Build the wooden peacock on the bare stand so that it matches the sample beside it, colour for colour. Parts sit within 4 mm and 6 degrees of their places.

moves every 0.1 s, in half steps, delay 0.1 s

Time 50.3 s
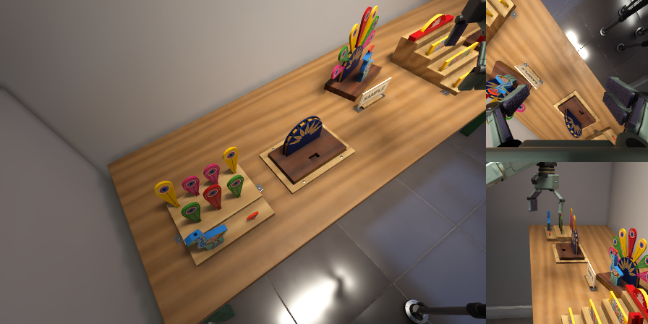C556 R605579356509599507488508401120e677552318

hold
B504503503
B512511512
B521520521
B525525525
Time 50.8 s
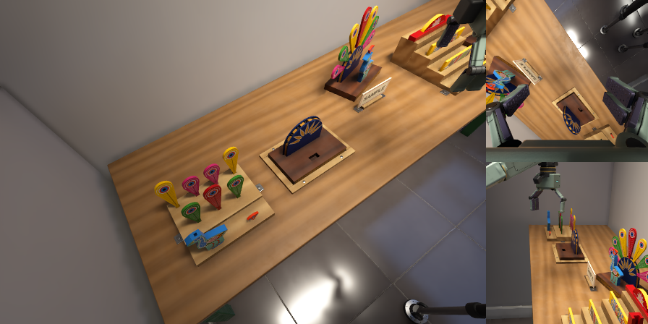C556 R594579354508599507492507401120e667552319

B522522521
B513512512
hold
hold
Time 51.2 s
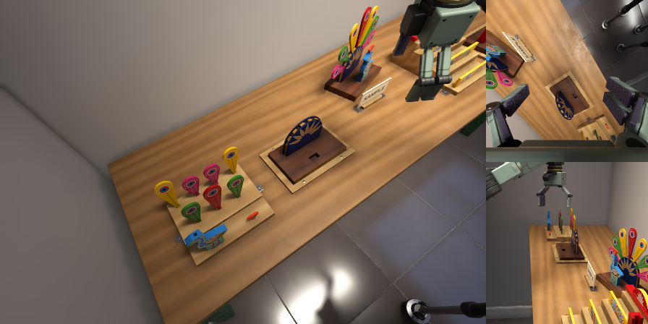C556 R578580352508599507496508400120e653552320

hold
hold
hold
hold
R493500496500500500460
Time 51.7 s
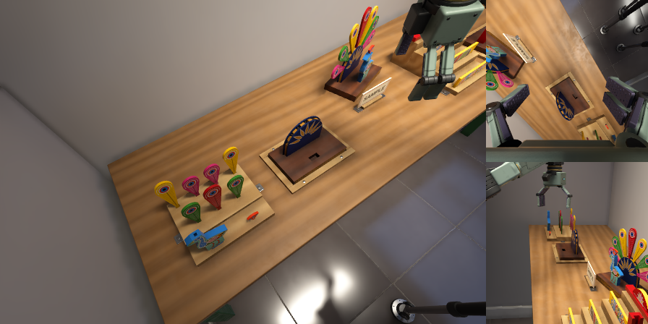C556 R579579352508599507496508400120e654552320

R482500490500502500460
R464506481498506499460
R449514471496512499500
R443520466494520501500e460486514
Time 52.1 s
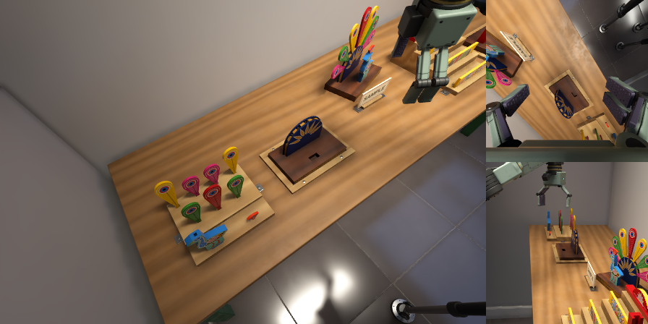C556 R573580349509599506492507401120e648551322

R440522466492528501460e459484512
R444522467490534500460e459486512
R452520470490536500460
R458516473490536500460
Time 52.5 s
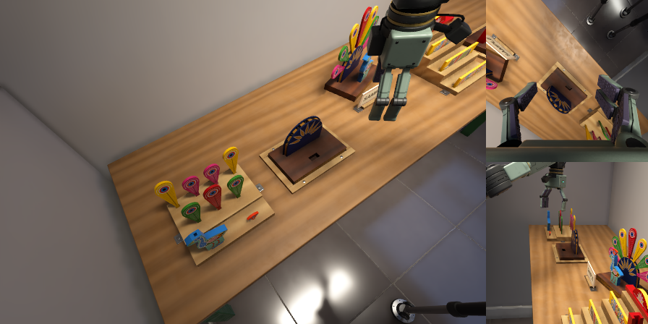C556 R561585341510599498470501405091e639547325

R458514476490536500462
R459514477490534500500
R461516475490536500500e476494504
R461516475490536500500e477494502
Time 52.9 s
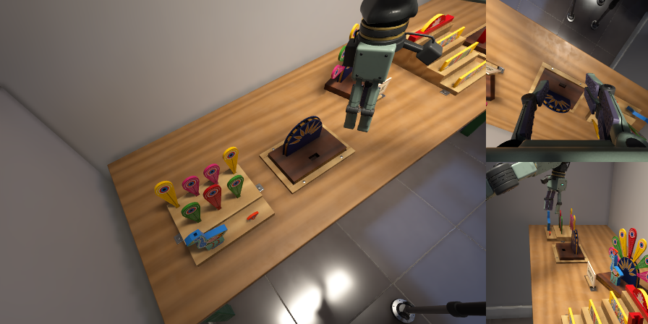C556 R552589336509599488445494416054e632546326

R461514475492534501500e477512512
R461514475490536500500e478528521
R461516475489536501500
R459516477490534500500
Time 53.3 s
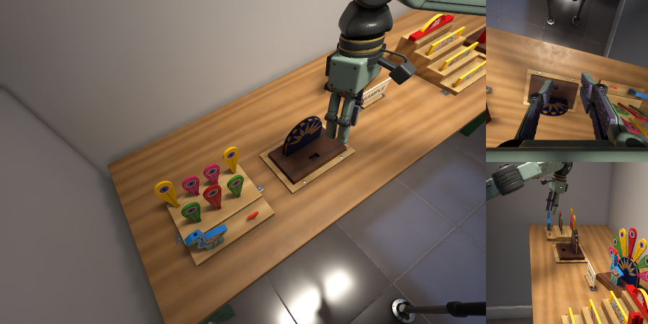C556 R543592330505597478424489436048e627550329

R461516475490534500500e480518512
R461516475490536500500e484530516
R461516475490536500500e484522513
R462514477490534500500
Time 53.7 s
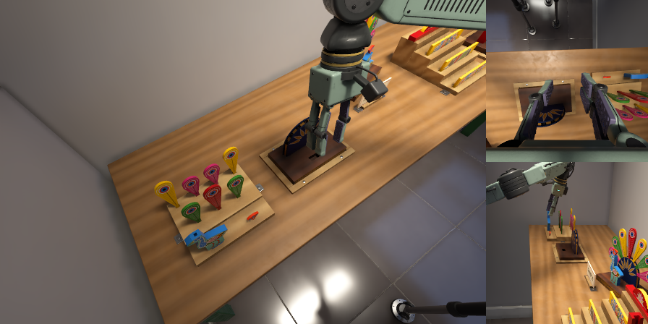C556 R534596325499596470410486459048e623554332

R461514475490536500500e487520510
R461516475490536500500e487532513
R458516476490536500500e487522510
R459514477490536500500
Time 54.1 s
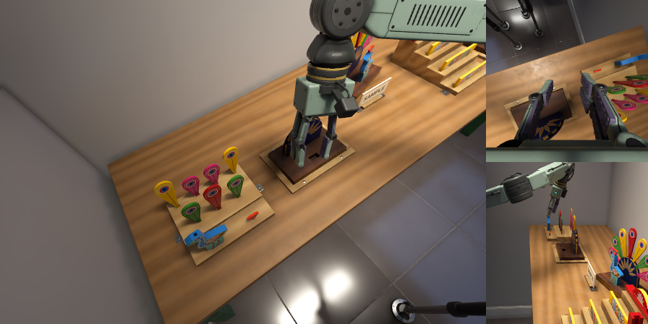C556 R525599319491593465402485486048e619558334

R462514477490536500500
R461516475490536500500
R461514475492536501500
R461514475492534501500
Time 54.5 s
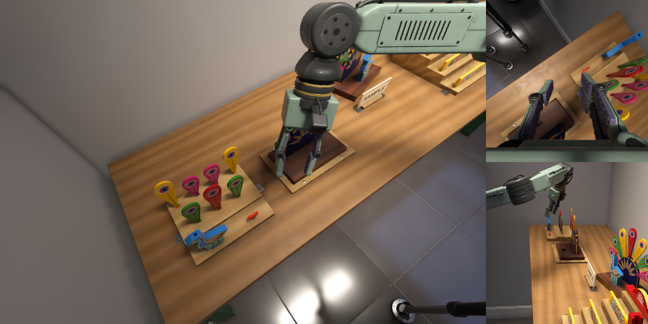C556 R516602314481590462402486515048e617558334

R461514475490536500500e489520507
R459516477490536500500e488524508
R461516478490536500500e490506502
R462514477490534500500
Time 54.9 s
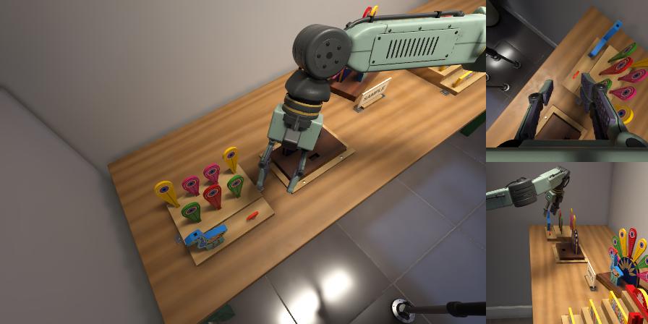C556 R507606309471588462410489542048e615561335

R461514478490534500500
R458516478490536500500
R458516476490536500500
R453516472492536501500e476474491
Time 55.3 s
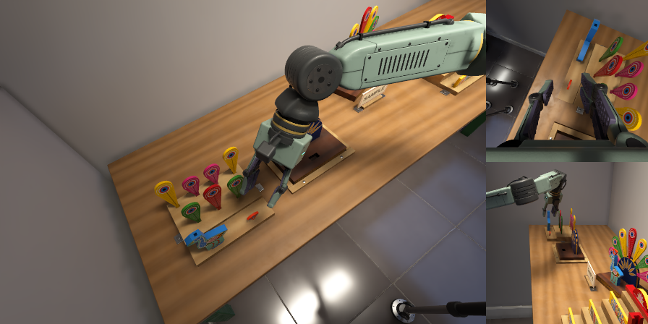C556 R498609304462585464424494565048e611559335

R449520471492534501500
R443522468493530499500
R440524469493524499500
R449520473497514500500
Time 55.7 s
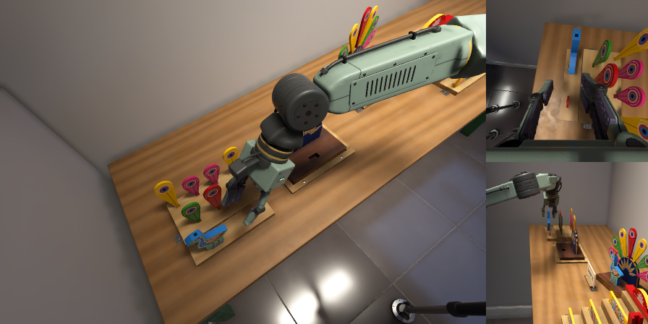C556 R486614297455584469442499582048e601554333

R463516482499508502500
R479510491
R490504497e490494497
hold
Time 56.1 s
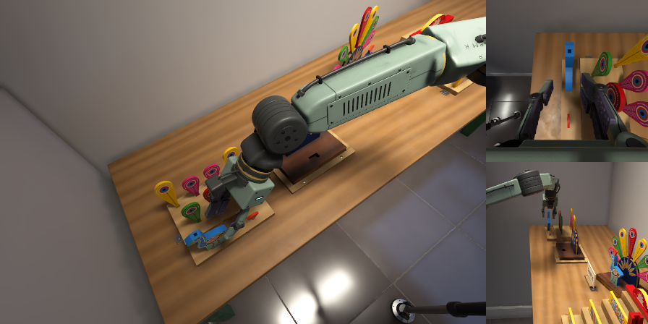C556 R479617293453583470447500585048e595554332

hold
hold
hold
R497508497500500500495
R491518495
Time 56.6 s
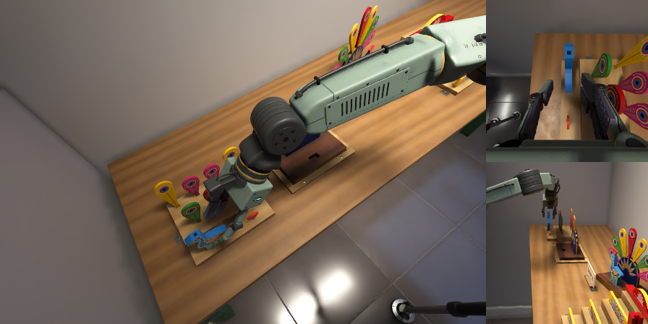C556 R479617293453583470447500585048e595554332

R481532492
R476542488
R475550487501500498500
R475548487501500498492
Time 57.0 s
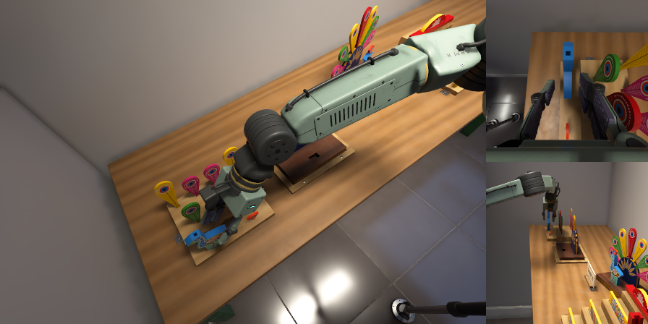C556 R475625291453583470447500585043e589557332

R479536491
R489522494500500500460
R495510496
R498504499e495494496
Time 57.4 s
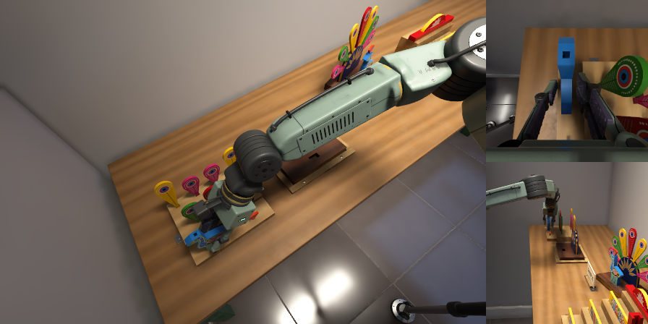C556 R471632289454583470447500585029e584560332

hold
R500500500
hold
hold
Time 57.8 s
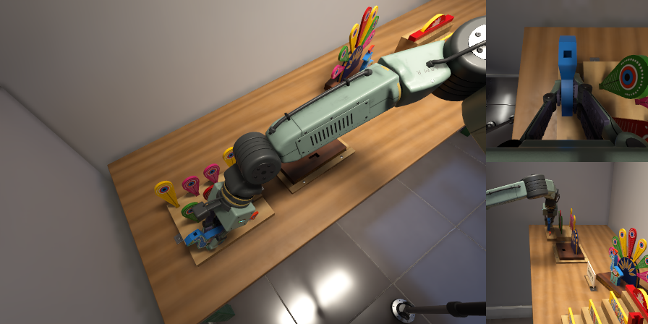C556 R471632289454584470447500585015e584559331

R500492500
R500480500
R503468503
R511462509
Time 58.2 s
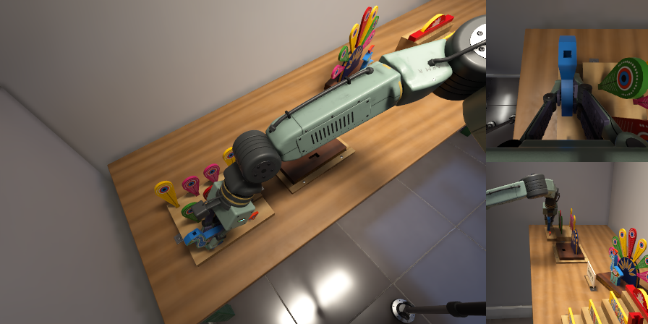C556 R471630289453583470447500585014e584559331

R529460521
R547464537
R564470551e576492511
R575478560e589498512
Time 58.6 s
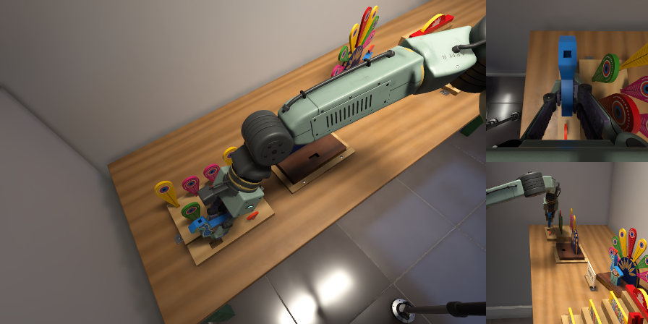C556 R479621295453583471447500585014e597555333

R580488564e592510511
R580496566e589518509
R579500565e586520503
R580504566e584522499
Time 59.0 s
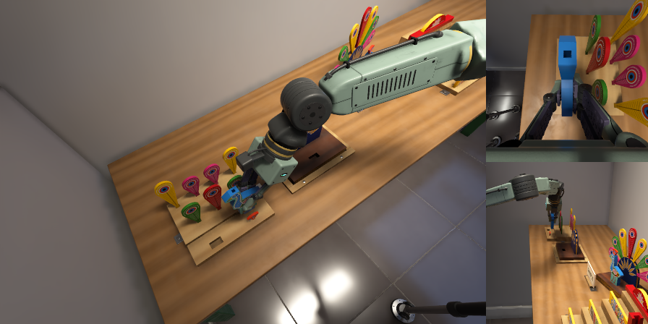C556 R496619310453583471447500585014e617558334

R579506568e578526497
R577510567e576524493
R578512569500500500500e571524489
R578514569e566524487
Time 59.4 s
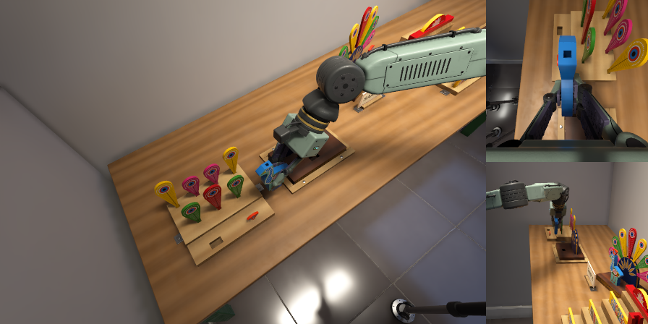C556 R514620324453583471447500585014e635564333

R576514568
R573516566
R567514561
R561512555e533518488
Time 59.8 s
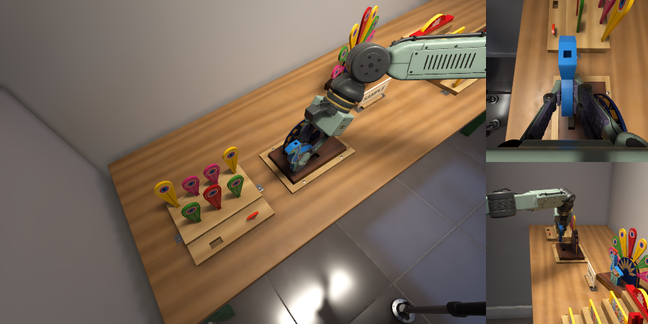C556 R531624339453583470447500585014e647571330

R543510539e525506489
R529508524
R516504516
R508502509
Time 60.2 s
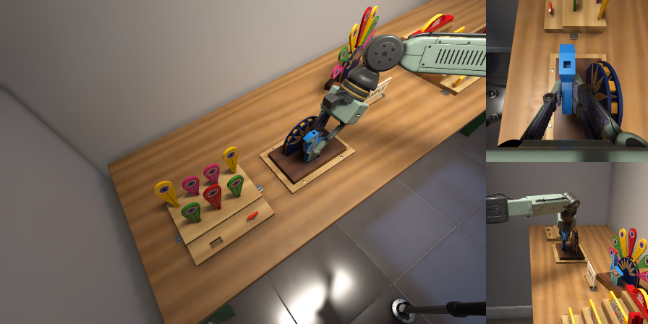C556 R540625347453583470447500585014e651572328

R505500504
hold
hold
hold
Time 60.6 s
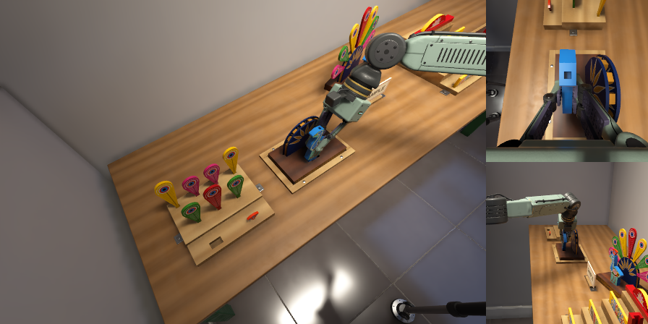C556 R540625348453583470447500585014e651572328

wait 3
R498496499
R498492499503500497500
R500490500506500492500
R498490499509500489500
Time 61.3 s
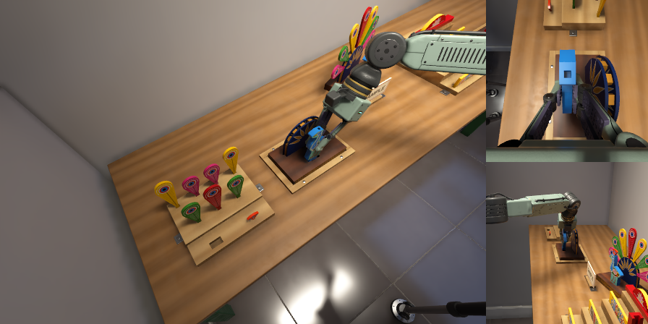C556 R540624348455585472447500585014e650570328

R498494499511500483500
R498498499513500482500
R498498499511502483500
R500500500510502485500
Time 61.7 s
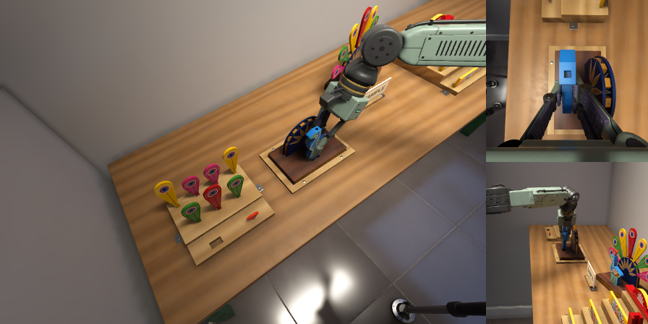C556 R540623347465591479447499585014e645561328

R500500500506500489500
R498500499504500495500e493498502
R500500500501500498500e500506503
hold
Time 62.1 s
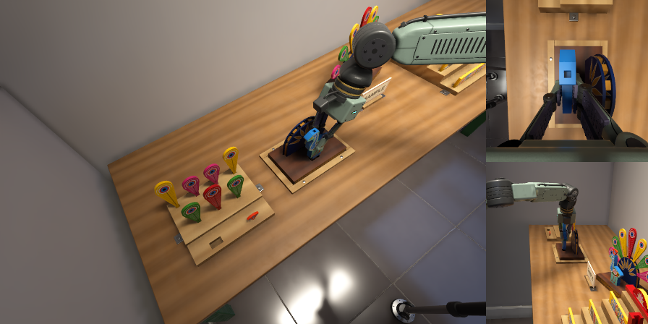C556 R540623347471594483447499585014e643559328

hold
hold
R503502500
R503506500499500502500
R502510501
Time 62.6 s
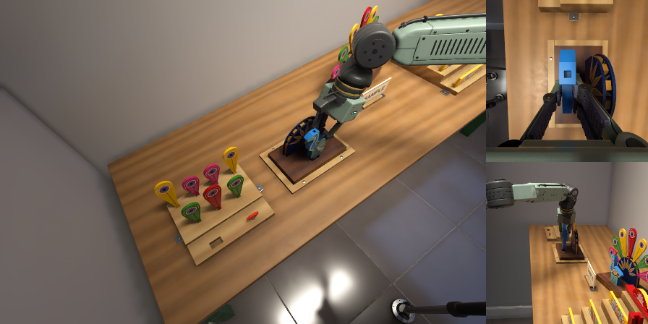C556 R540624347471594483447499585014e643560328

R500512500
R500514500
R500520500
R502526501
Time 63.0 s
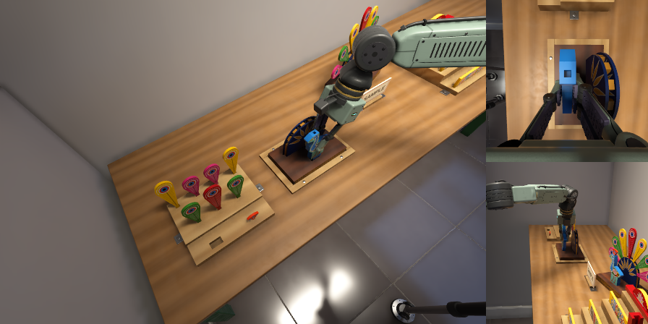C556 R540625347470594483447499585014e643561329

R503528503
hold
hold
R509520505
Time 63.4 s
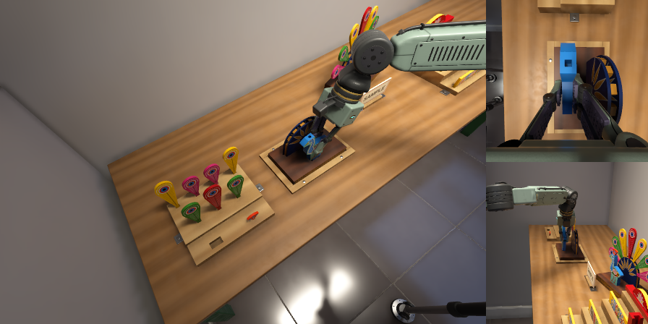C556 R539626347469593482447499585015e644563329

hold
hold
R506510502500500497500
R503502500500500500500
R500494500
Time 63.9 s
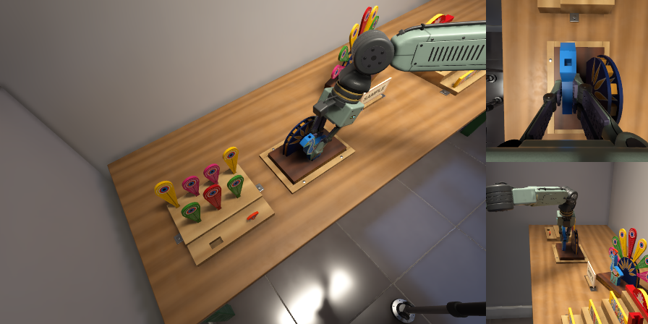C556 R539626347468593482447499585014e644563329

R500490500499500502500
R502488501495500509500
R506492502491500514500
R506496505493500512500
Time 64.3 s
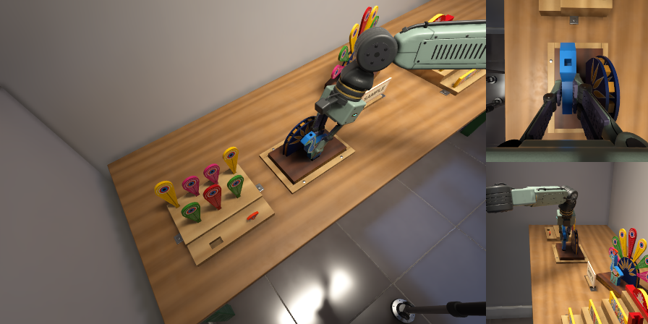C556 R540624347465591480447498585014e647566328

R505498504494500511500
R503500503495500506500
R502500501497502503500
Re503494497
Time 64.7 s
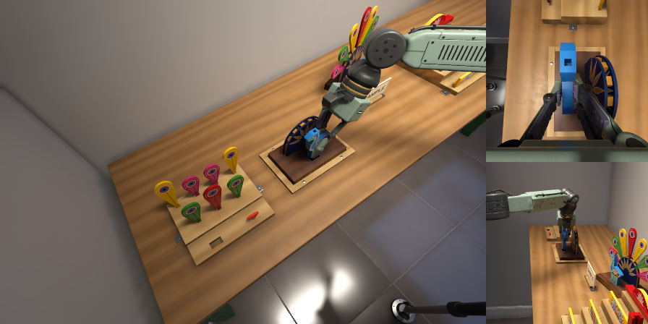C556 R541624348459588476447499585014e650569328

hold
hold
hold
R500504500499498502500
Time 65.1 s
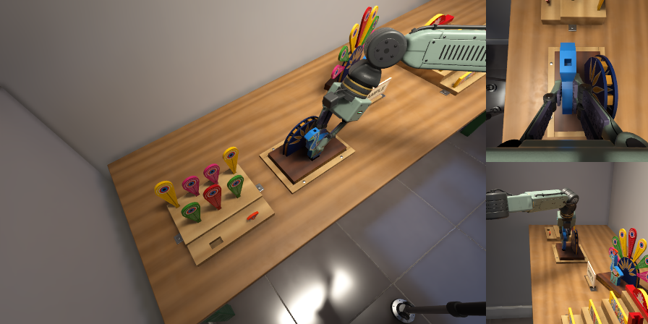C556 R541624348458588476448498585014e650568328

R500506500
R500506500499500502500
R500506500
R502508501
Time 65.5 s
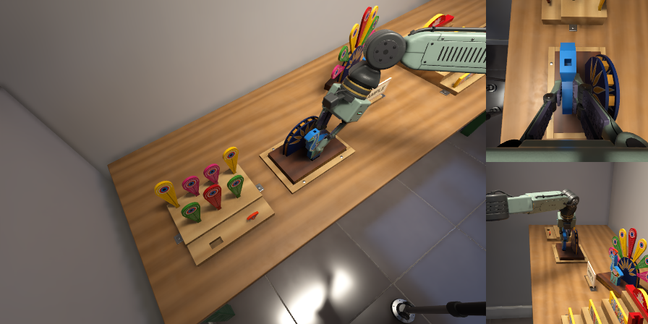C556 R541625348458587475447499585014e650570328

R500508500
R500512500
R500514500
R500514500
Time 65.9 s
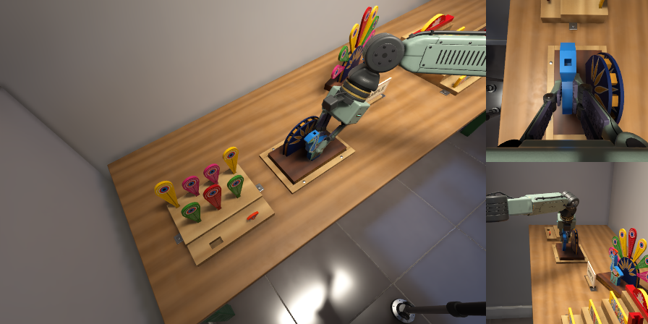C556 R541627348458587475447499585014e650571328

R500512500
R500508500
hold
hold
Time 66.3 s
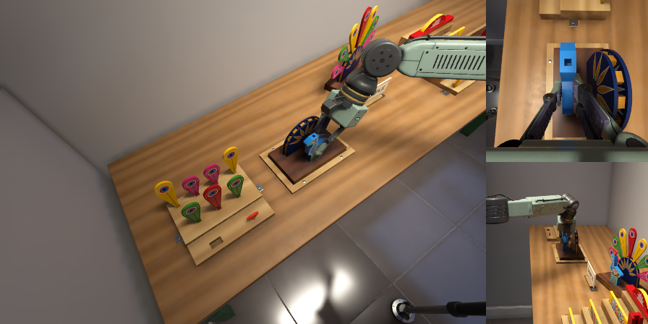C556 R541629348457587475447499585014e650572328

R500502500500500500510
hold
hold
hold
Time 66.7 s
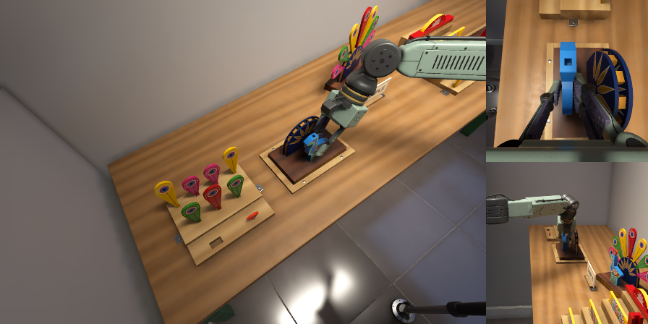C556 R541630348457587475447499585024e650572328

R503496500500500500506
R506488502
R514472509500500500506
R523456514e508476491
